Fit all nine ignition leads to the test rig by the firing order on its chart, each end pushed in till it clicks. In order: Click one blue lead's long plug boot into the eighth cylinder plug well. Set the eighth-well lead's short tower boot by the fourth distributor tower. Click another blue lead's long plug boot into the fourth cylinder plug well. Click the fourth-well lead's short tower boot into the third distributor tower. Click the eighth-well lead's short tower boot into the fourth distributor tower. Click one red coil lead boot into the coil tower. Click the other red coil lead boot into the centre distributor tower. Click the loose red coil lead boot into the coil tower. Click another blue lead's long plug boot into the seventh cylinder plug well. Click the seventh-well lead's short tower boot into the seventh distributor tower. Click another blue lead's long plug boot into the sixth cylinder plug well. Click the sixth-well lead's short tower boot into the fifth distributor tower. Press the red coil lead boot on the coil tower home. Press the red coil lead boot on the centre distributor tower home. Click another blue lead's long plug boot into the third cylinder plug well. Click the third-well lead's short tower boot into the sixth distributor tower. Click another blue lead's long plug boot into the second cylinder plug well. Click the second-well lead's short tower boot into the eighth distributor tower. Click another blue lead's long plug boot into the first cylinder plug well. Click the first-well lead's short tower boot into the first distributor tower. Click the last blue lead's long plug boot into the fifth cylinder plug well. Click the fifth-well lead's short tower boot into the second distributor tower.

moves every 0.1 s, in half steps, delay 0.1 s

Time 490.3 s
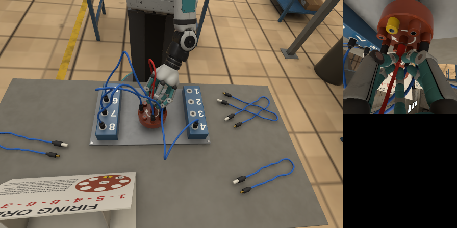C559 R502651352465576445541460418021t500484647i517495647m511522647r491512647l485495647e508516437

Rr503496500l505501500
Ri499499500r503495500l506501500
Ri500499500r504494502l507502499
Rr504493501l508503501
Rr505492498l509503501
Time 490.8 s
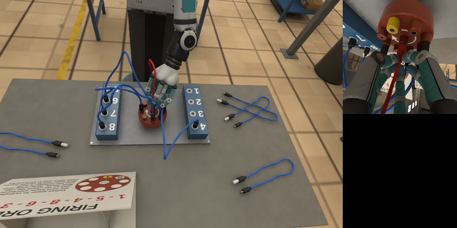C559 R502650352464576445541460418017t500484647i519495647m511521647r495508651l489496648e508516437

Rr505492496l510503498
Rr502496498
Rt500505498i492502497m499492497r506490495l512505494
R496510500504500500500t500506497i491502496m498491496r506488494l513505493
R494514501508500498500t500506497
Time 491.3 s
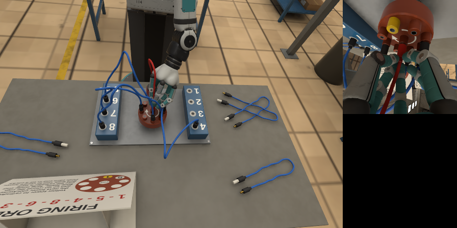C559 R502650352465576446541460418013t500485647i519494647m510520646r499506650l493497651e508516437

R494516501510500497500i491502496
R494520501510500497500t500506497i489503495m499493498r506488493l513506492
Ri488503494m499492497r506487492l515506491
Rt500507497i487503494m498491497r507485492l516506491
Rt500508496i486503493m498491496r507484491l517506490
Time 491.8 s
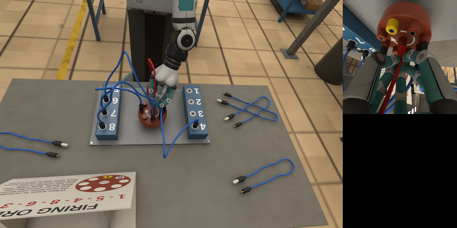C559 R503651352467580450540463416009t500486646i519495647m508517644r500505649l494497650e507515437

Rt500509495i485504492m497490496r508483490l518506489
Rt500509495i483504491m497489495r509482489l520506488
Rt500510494i482505490m497489495r510480487l521507487
hold
Rt500511493i480505488m496488493r511478485l523508485
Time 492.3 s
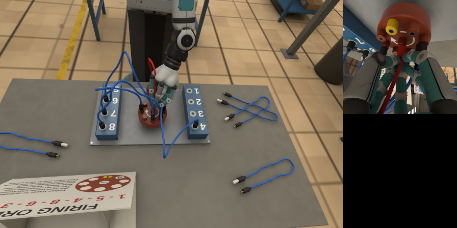C559 R503651352467580450540463416008t500487646i519495647m506515643r500506649l494498650e507515437

Rt500512493i479505488m495487493r512477485l524508484
Rt500513492i478506487m494486492r513476483l525508483
Ri477506486m494485491r514475482l527509482
R491516500t500514492i476506485m493484491r514474481l528509481
R488514499t500514491i474507484m493483490r515473480l529510479
R488514497t500515491i473507483m492482489r516472479l530509478
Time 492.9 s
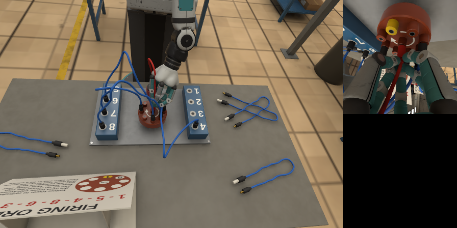C559 R503651352468580450540463416007t500488645i519495647m506515643r500506650l495499650e507515437

R488514497t500515490i472507482m491482488r516471477l531510477
R488516497
R486518498
hold
R488518497502502504500
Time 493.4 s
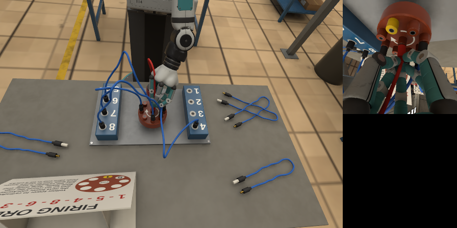C559 R502651352468581450540463416006t500489645i520495647m507514643r501506649l495499650e506515437

R488518497
hold
hold
R488514497498502496500
R487512500497502490500
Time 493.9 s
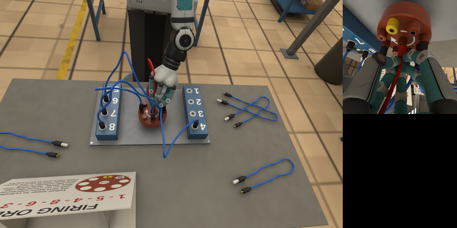C559 R502651352469581450539463416006t500489645i520495647m507514643r501506649l495498650e505515437

R487508500497502488500
R489506501497500488500
R493502499494500487500
R496500500494500487500
hold
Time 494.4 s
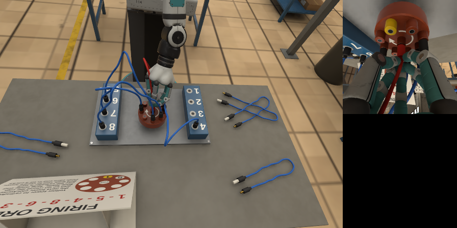C559 R501651352481583447533455417005t500489644i520495647m510511643r501505649l495498650e501513438

R498500501
hold
hold
hold
hold
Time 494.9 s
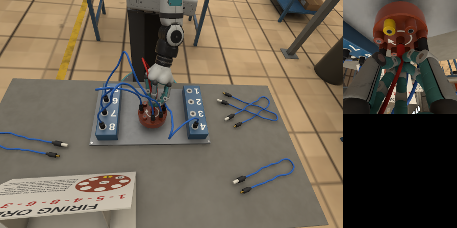C559 R501651352482583447532454417005t500489644i520494647m510511643r502505649l495498650e501513438

hold
hold
hold
hold
hold
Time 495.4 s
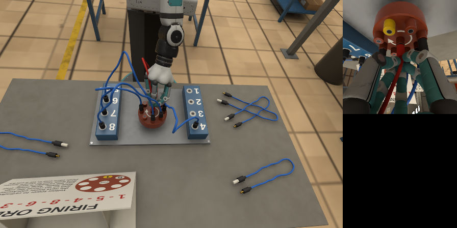C559 R501651352482583447532454417005t500489644i520494647m510511643r502505649l495498650e501513438

hold
hold
R498502501
R498506501
R498508501
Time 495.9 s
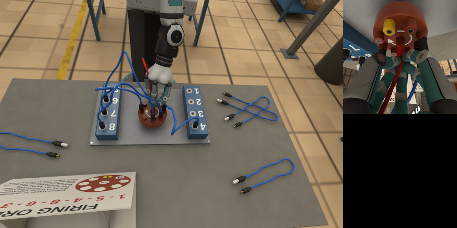C559 R501651352482582446532454418005t500489644i520494647m510511643r502505649l495498650e501513438

R498510501
R498512501
R498514501
hold
hold
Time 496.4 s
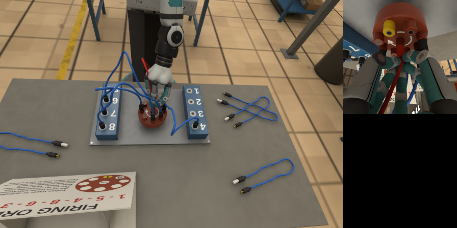C559 R501651352482582446532453418005t500489644i519495647m510511643r501505649l495499649e502513438

R497508499
R497504499
R497500499
R498496501
hold
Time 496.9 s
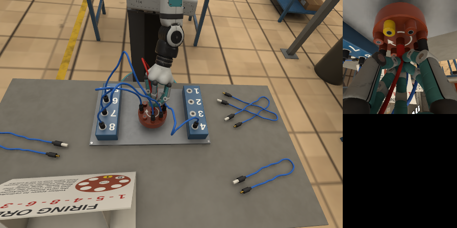C559 R501651352482583446532454418005t500489644i520494647m510511643r502505649l495499649e501513438

Rt500512493i475507484m489489491r513475482l527509481
Rt500510494i478507487m491491493r511477485l524508484
Rt500509495i479506488m492492494r510478486l523508485
Rt500511493i478507486m491491492r511477484l525508483
Rt500510494i479506488m491492494r510480486l523508485
